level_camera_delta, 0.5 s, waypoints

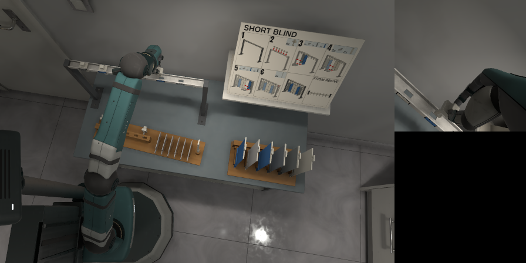R -132 885 492, 14 99 -1, 19 -1 98, 3, tips 15 33 124, 16 58 126, 7 45 65. Base. Camera 1316, 1 96 27, 100 -1 0

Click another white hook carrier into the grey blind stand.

R504501502500500500497t500506498i501493498m500500500
